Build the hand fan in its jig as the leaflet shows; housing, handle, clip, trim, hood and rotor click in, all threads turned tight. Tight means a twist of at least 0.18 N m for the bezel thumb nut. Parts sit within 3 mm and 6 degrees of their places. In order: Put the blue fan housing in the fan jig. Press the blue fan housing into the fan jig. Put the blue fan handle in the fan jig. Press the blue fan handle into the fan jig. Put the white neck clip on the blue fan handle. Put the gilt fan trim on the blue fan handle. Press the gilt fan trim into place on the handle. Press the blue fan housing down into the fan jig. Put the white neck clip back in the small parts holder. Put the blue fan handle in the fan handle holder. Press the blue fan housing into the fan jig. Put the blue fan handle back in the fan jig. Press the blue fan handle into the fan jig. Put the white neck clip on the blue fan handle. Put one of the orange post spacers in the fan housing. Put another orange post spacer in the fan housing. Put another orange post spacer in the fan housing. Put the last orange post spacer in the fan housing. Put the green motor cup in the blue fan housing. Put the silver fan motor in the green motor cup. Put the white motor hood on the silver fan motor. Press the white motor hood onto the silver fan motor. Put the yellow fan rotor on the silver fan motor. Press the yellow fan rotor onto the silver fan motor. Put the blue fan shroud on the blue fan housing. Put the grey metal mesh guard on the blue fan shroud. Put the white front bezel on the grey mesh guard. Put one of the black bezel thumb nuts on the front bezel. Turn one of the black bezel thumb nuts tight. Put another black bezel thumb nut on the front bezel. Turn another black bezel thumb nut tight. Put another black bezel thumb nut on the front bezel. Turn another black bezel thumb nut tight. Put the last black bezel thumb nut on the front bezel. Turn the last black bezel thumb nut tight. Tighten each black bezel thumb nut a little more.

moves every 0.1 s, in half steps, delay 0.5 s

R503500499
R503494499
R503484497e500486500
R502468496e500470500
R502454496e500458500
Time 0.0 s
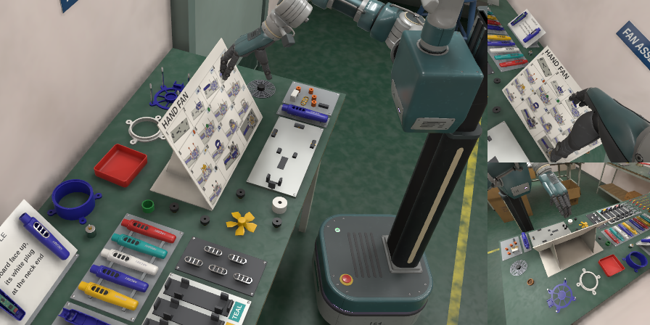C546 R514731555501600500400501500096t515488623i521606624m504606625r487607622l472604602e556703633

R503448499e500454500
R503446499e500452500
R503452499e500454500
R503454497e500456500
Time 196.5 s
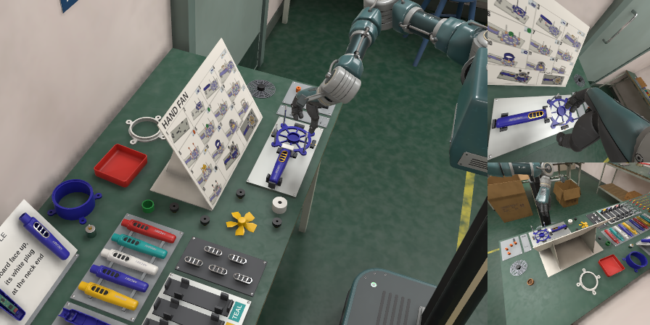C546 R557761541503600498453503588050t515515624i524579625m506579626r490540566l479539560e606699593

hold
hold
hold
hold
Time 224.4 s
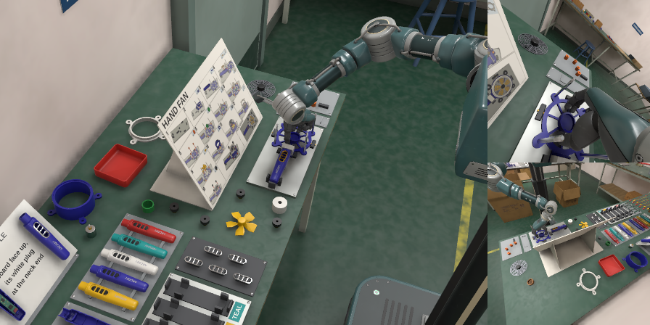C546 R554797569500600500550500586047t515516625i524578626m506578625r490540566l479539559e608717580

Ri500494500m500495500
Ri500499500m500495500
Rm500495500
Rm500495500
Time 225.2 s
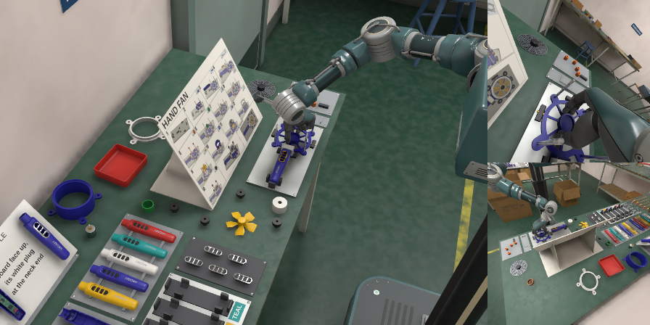C546 R554797569500600500550499586036t515519625i524566626m506572625r490540566l479539559e608717580

Rt502523494i499489496m499490496l501500497
Ri499490497r500500497
R502498496t501521495i498489497m499488497r500500497l501501497
R502492496r500500497
R502488496r500500497l500500498
R502486496t500515497i499492498m500492498r500500497l500500498
R502490496t499516496i499491497m500490497l500500498
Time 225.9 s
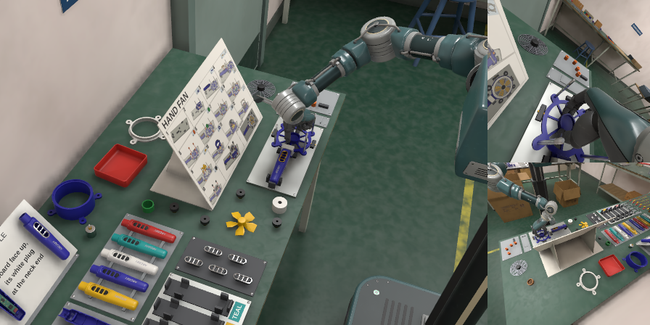C546 R554797569500600500550500586031t515522625i524564625m506571625r490540564l479539557e608717580

R502492496t499514497i499492498m501491497r500501498l500501498
hold
Rt499517496i499491498m500490497r499501498l500501499
Rt499519495i499490497m499489496r499501499l500501499
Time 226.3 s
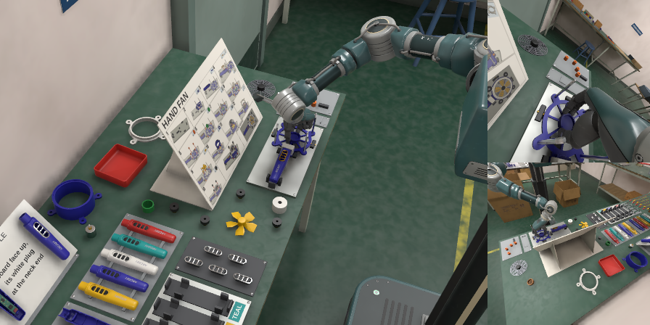C546 R554796569500600500550500586030t516522625i524564626m506571626r490540560l479540554e608716580

Rt499521495i498489497
Rr500502499
hold
Rm500488496
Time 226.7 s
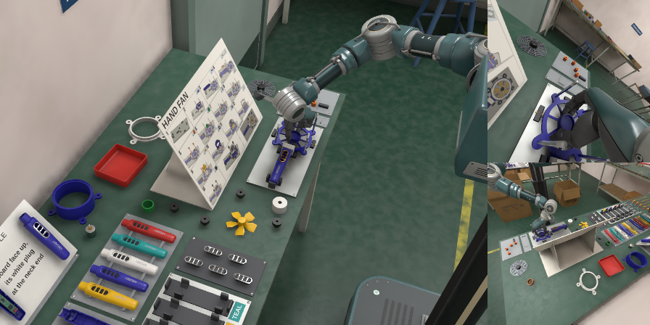C546 R554795569500600500550500586031t516522625i524564626m507571626r491541558l479541552e608716581

hold
R499498497501500498500
R499496497500500496500
R499496497500498494500
R499496497500498494500
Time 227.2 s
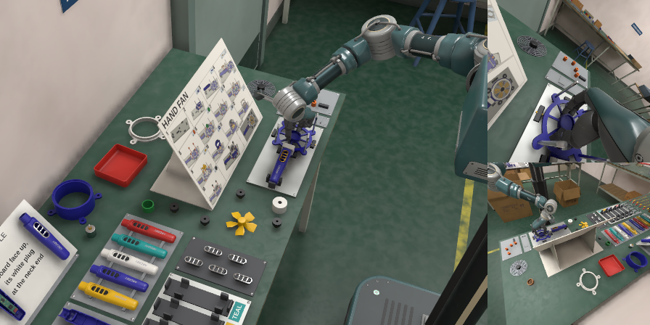C546 R554795569500600500550500586030t515523625i524564626m506571626r490543556l478542551e608716581

R499496497500500496500
R499496497500500496500
R500496496500500496500
hold
Rt498519495i499489496
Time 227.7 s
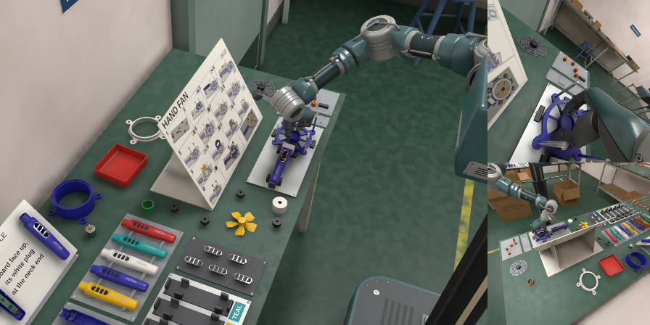C546 R554795569502600500550499587030t515523625i524564626m506571626r490543556l478542551e607716580

hold
hold
Rt502519495i498489497
Ri499496500m500497500
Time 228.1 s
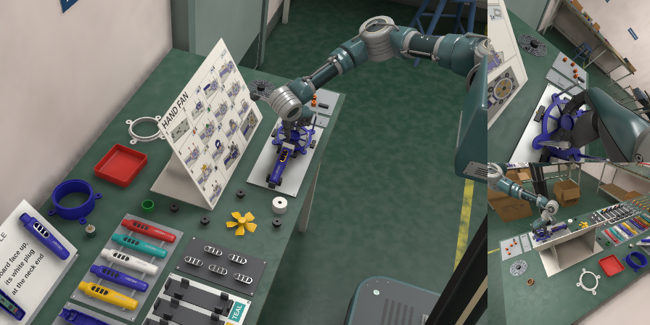C546 R554794569506600499550498586029t515523625i524564626m506571626r490543556l478542551e606715579

Rt503505499i499497500m500497500
Rt500490505i501503503m501502504r500497510l501497509
Rt499492504i502501502m501501503
Rt499496503i501499501m500499502
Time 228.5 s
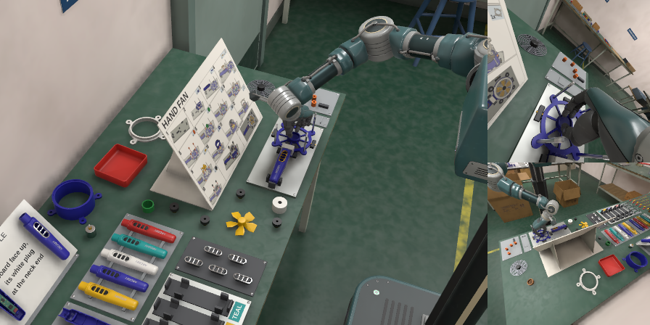C546 R553794568506600499550498587006t513538621i523555623m506561623r490543556l478542551e606715579

Rt500503501i500496500m500495500
Rm500495500
R501498498t500497500i500506500m500503500
R501490498500500504500t500490500i500514500m500510500
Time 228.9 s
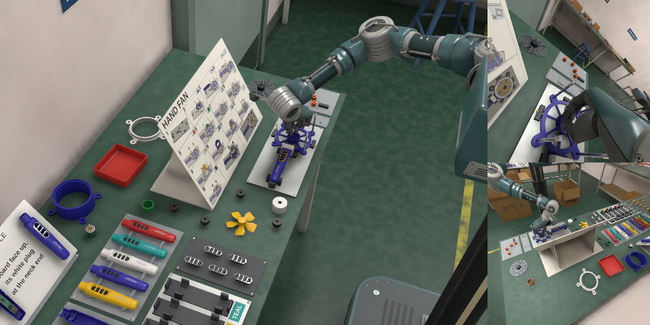C546 R553794568506600499550498587000t516541621i522553624m506558623r490542558l479540553e606715579

R503484497501500509500t500486500i500517500m500514500
R503482497501500509500t500490500
R503488497501500507500m500505500
R501492498
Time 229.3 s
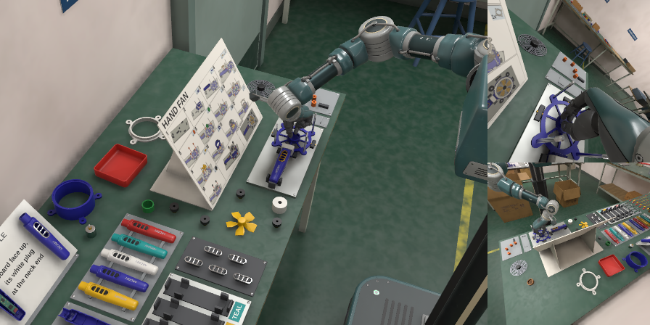C546 R553794569506600499550497587000t515538624i523552625m506555625r490540566l479539560e606715579

hold
hold
hold
R502470496500498500500t500497500i500503500m500503500
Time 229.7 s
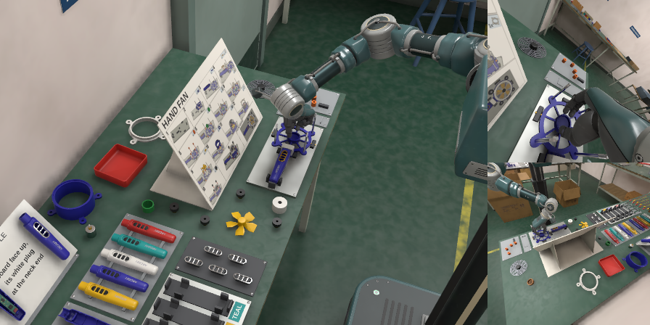C546 R554792569502600500550499587027t515526624i523568625m506568625r490540566l479539560e608714581

R502442496500494500500t500492500i500508500m500508500
R501428498500484500500t500489500i500511500m500511500
R503436497500472500500
R502458496500464500500e514468519
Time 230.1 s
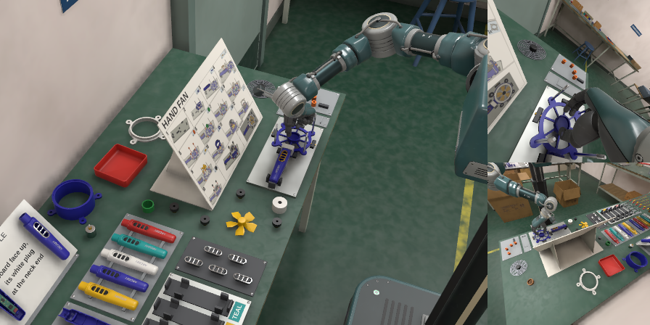C546 R553791569500600500550500587030t515524624i523569625m506569625r490540566l479539560e608714581

R502484496500462500500e515474517
R502498496501462498500
R502500494500460500500
R502500494500460500500
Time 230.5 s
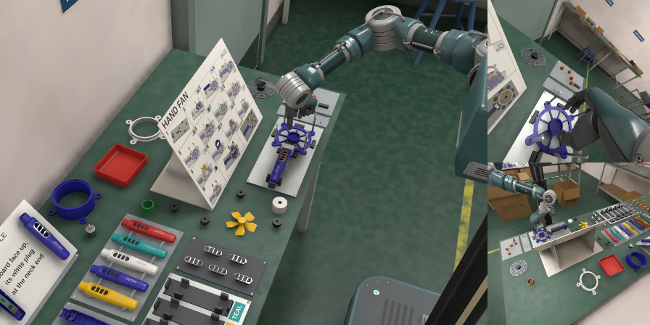C546 R553780568500600500543500590048t515516624i523578625m506579625r490540566l479539560e610710584

R503498497500460500500
R503498497500462500500
R502498496502462501500
R502500496502462501500
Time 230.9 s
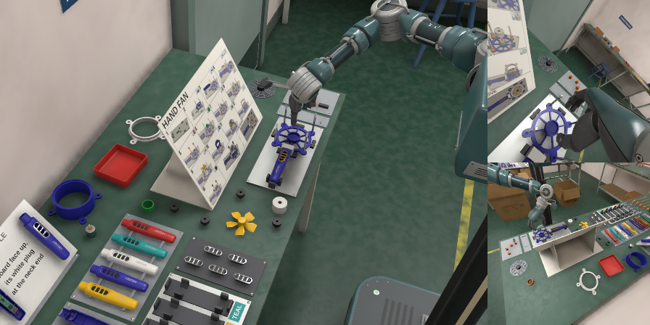C546 R554777568501600500517500599053t515513624i523581625m506581625r490540566l479539560e613704588

R502500494500460500500e524486515
R503498497500460500500
R502498496500462500500
R503500497500462500500
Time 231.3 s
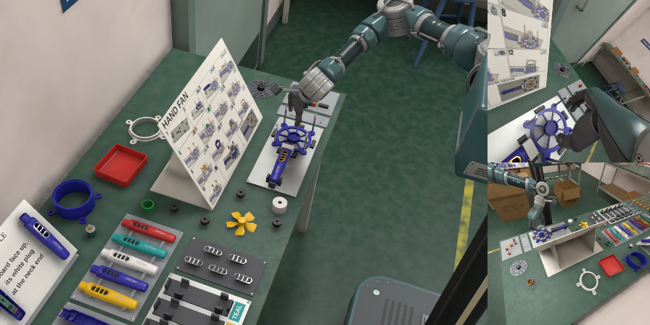C546 R554777568501600500489500599053t515513624i523581625m506581625r490540566l479539560e617703591

R502500494500462500500
R502498494499460502500
R502498496499462502500e531488513
R503500497500462500500
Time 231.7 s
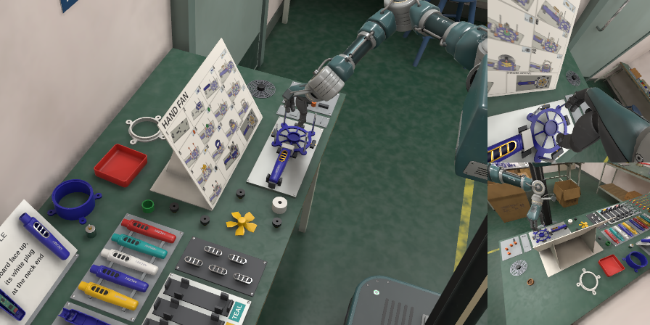C546 R554777567501600500461500592053t515513624i523581625m506581625r490540566l479539560e622700594

R502504496500462500500
R503522497500462500500
R504542495500464500500
R502556496500476500500
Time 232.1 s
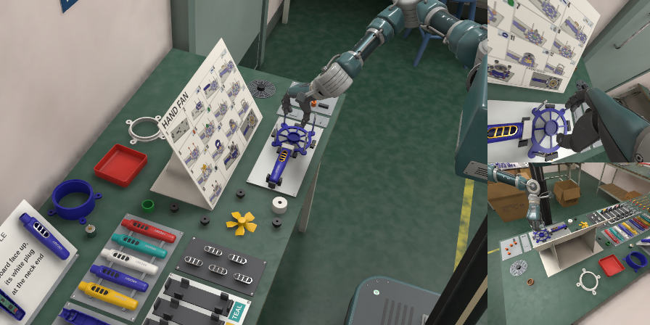C546 R554777567500600500437500578053t515513624i523581625m506581625r490540566l479539560e629699597

R501556498500488500500e492520494
R502544496e489512495
R502528496499498502500e496508498
R501512498e499510497
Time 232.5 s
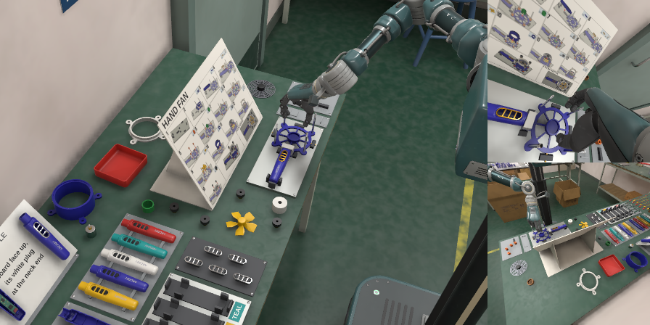C546 R555780567501600500418500558053t515513624i523581625m506581625r490540566l479539560e635697599

hold
hold
hold
hold
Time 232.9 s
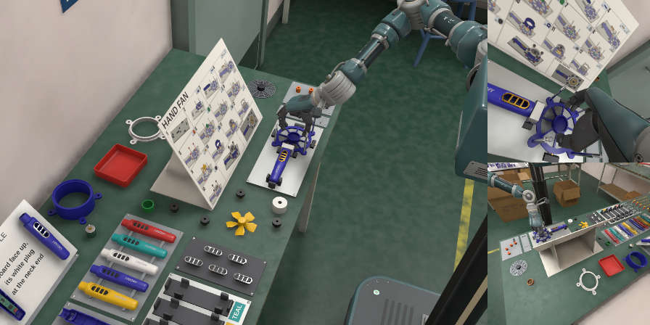C546 R555790566501600500414501550053t515513624i523581625m506581625r490540566l479539560e634701598

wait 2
R502510496
R502520496
R501526498
R501522498500502500500
R501516498
R501512498
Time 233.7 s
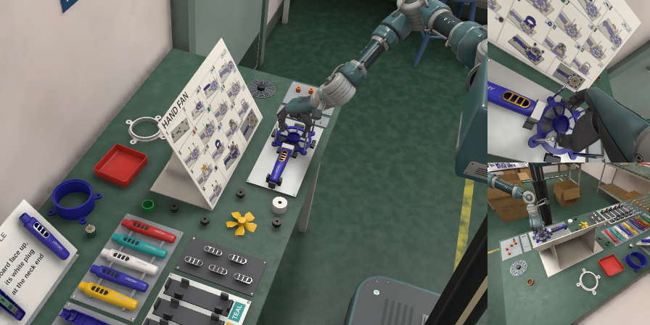C546 R555791566500600500413500550053t515513624i523581625m506581625r490540566l479539560e634702598

R501506498500500500500
hold
hold
Rt500506500i500495500m500495500
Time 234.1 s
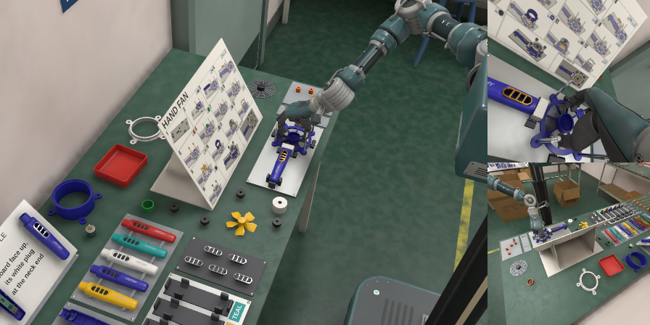C546 R555796566500600500414500550053t515513624i523581625m506581625r490540566l479539560e633705597

hold
Rt500506500i500495500m500495500
Rt500504500i500495500m500495500
Rt500504500i500495500m500495500
Ri500495500m500495500
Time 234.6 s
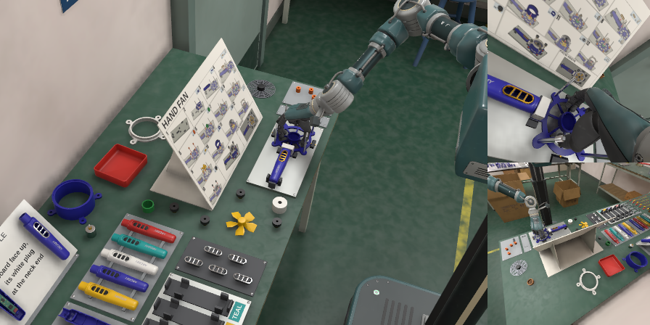C546 R555798566500600500414501551053t515513624i523581625m506581625r490540566l479539560e633706597

Rt500499500i500495500m500495500
Ri500495500m500500499
Ri500495500
R502500496t500506499i500499499m500497499l500501499
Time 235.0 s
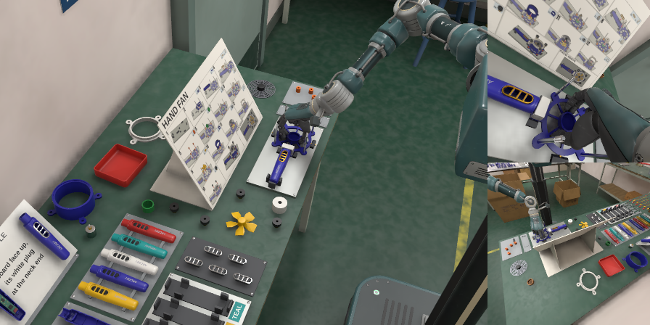C546 R555798566500600500414501551040t515520624i523575625m506575625r490540566l479539560e633706597

Rt501512498i500496499m500494499r500501498l500500498
Rt501510499r500500497l501500497
R502496496t501511498i499495499m500494499r500500497l501500497
R501490498t500512497i499494498m500492498r500500497
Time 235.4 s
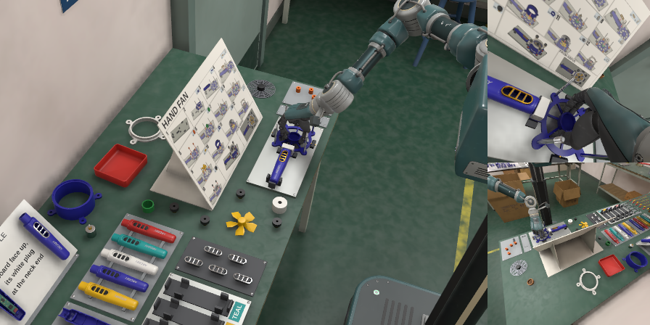C546 R555798566500600500414500551037t515519625i524569626m506573625r490540566l479539560e633706597

R501486498t500513497r500500497l501500497
R501486498r500500497
R501490498r500500497l500500498
Rt500515497i499493499m500491498r500501497l500500498
R501496498t500517496i499492498m500490497l500501498
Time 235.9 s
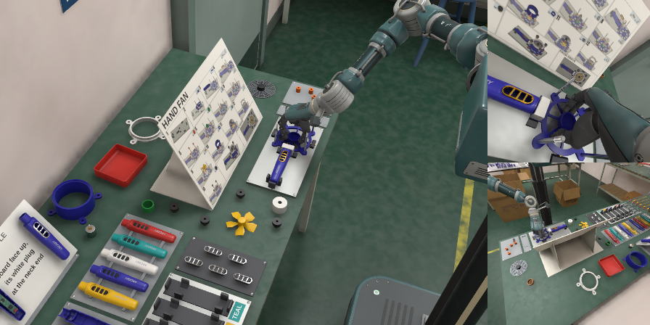C546 R555797566500600500414501551034t516522624i524568625m506572625r490540563l479539557e633706597

Rt501519496i499491498m500489497r500501498
Rl500501499
Rr499501499l500501499
Rt499518496
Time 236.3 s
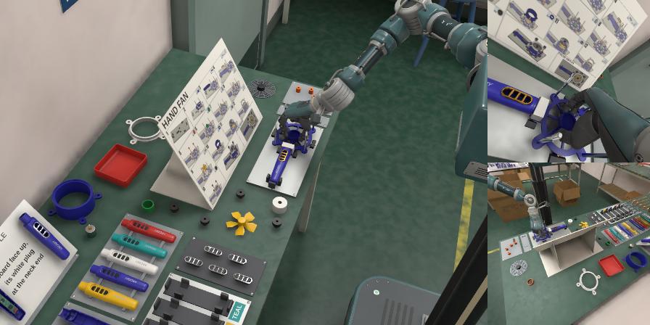C546 R555795566500600500414501551033t516522624i524568625m506572625r490540559l479539554e633705597

hold
Rr500501499l500501499
R503498499
R506498502501498503500
R506500507
R506500507500500504500
R503502503
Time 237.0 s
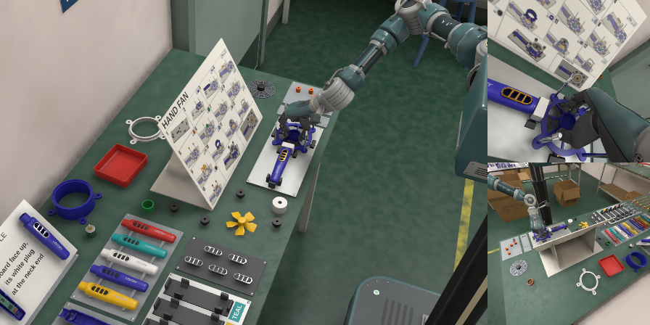C546 R555795566500600500414501551032t516522624i524567625m506572625r490542557l478541551e633704597

R502504501498500504500
R502504501
R503502499
hold
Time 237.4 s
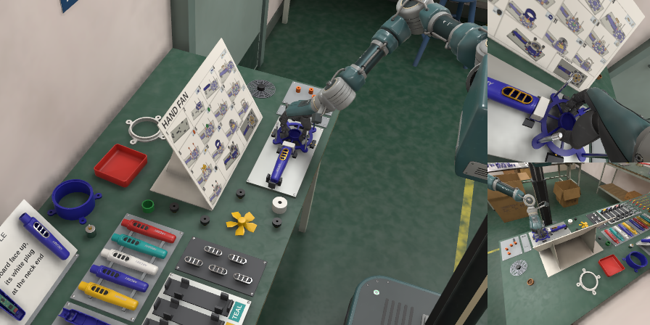C546 R555795568499600500414499550032t516522624i524567625m506572625r490542556l478542551e634705598

hold
Rt499509498i499496499m500494498
Rt500501500i500500501m500499500
Rt500499500i500501500m500501500
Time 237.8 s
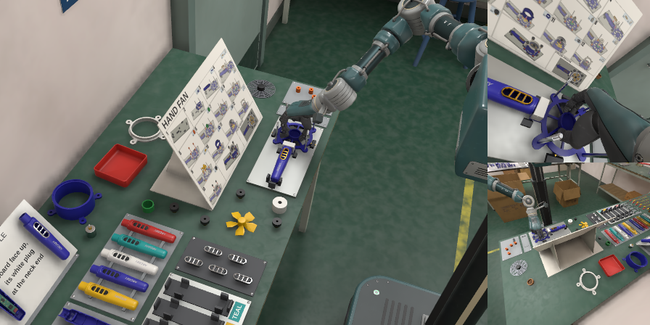C546 R556796568497600499414498551032t516522624i524567625m506572625r490542556l478542551e636705598

Rt500499500i500501500m500502500
Rt500498500i500502499m500502500
Rt500498500i500503500m500503500
Rt500495500i500508500m500506500r500500503l500499503
Rt499497500m500507500r500499504
Ri499505500m500504500r500498507l501498506
Rm500499500l500499504
Rm500497500r500500504l500500503
Rr500500502l500500502
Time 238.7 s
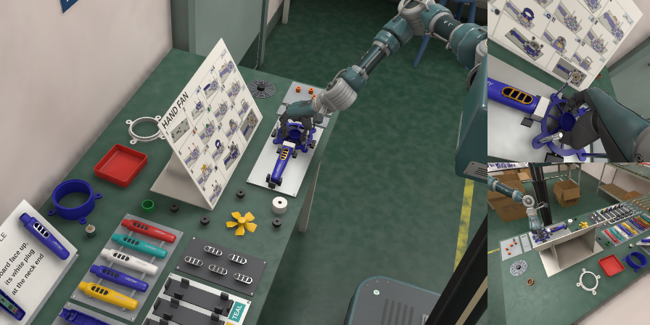C546 R556796568497600499414498551038t516519624i524570625m506574625r490542556l478542551e636705598

Rr500500502
hold
Rr500500501l501500501
R501490498r500500501
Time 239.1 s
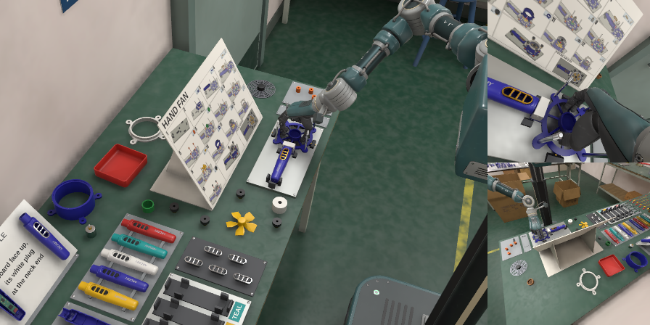C546 R556796568497600499414498551048t515516624i524577626m506580625r490540563l478540556e636705598

R501476498500500496500e498480504
R499470497500500494500e493478501
R499474497e496484500
R501484498501500498500
hold
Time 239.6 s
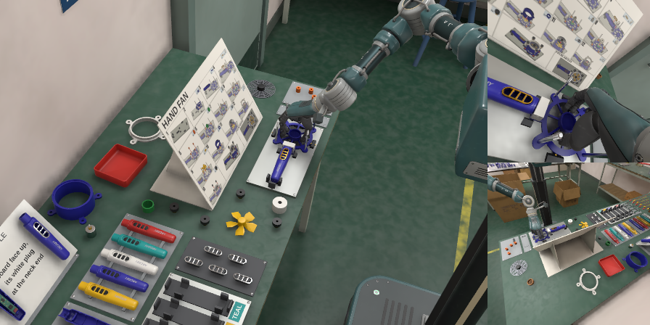C546 R556796568497600499414498551047t515516624i523577625m506577625r490540565l479540559e636705598

hold
hold
hold
hold
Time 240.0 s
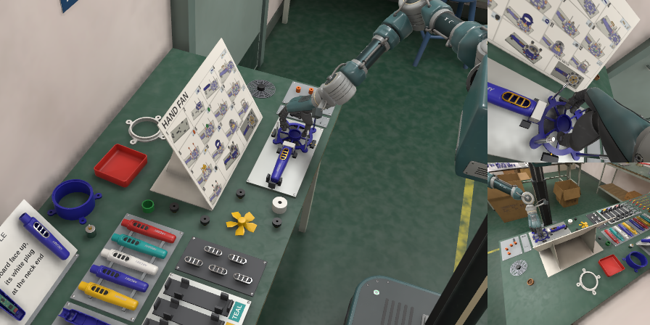C546 R555791568500600499414500551047t515516624i523577625m506577625r490540566l479540559e635702598

R502494496
R502490496
R501490498
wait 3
Ri500501500m500499500
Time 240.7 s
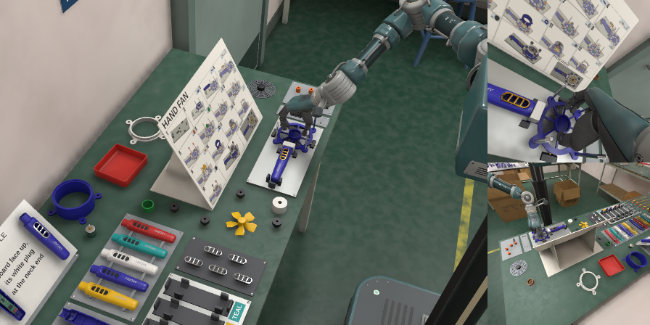C546 R556791568500600499414501551047t515516624i523577625m506577625r490540566l479540559e636701599

Rt500494501i499509501m499491497
Rt500484501i496519501m499475480
Rt500476499i494524499m500469460
Rt500479498i493518497m501480461
Rt500487497m501491474
Rm501499489
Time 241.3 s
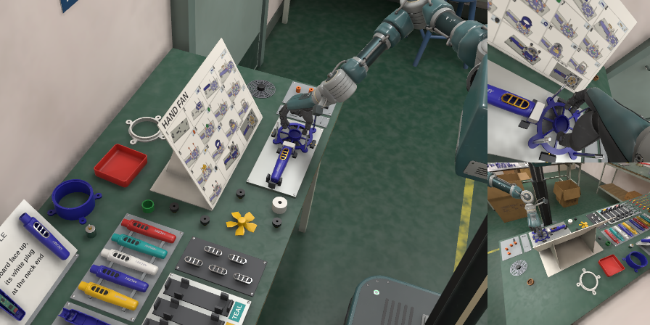C546 R556790568500600499414501551047t515516624i523577625m506577625r490540566l479540559e636701599

Rm500499494
Rt500499500m500500496
hold
hold
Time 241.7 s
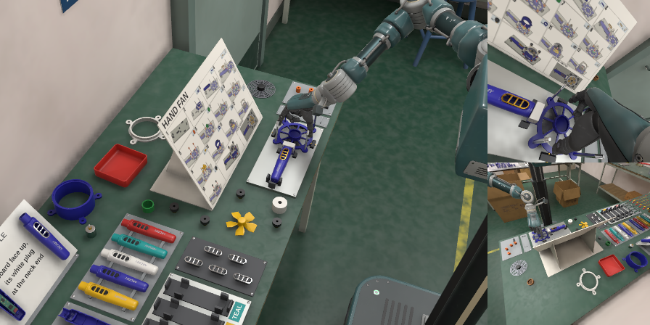C546 R556790568500600499414500551066t515493624i518602625m505545588r490540566l479540559e636701599

hold
R501470498t500505501i500496501
R501438498
R503410508t500504501i500495501
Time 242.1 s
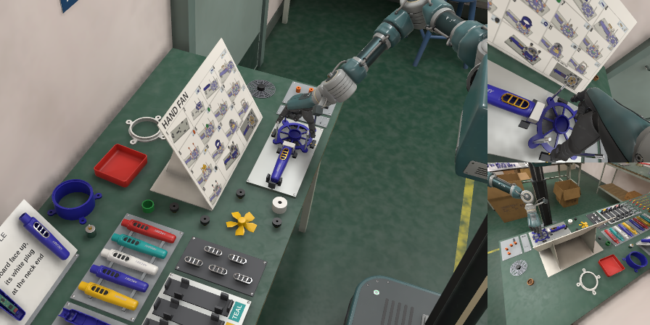C546 R556790568500600499414501551072t515488623i515605624m506544575r490540566l479540559e636701599

R506400518t500507500i500493500e536448513
R509398536501498498500e550448515
R513404551t500505500i500495500e562462513
R517414568500496500500t500506500i500494500
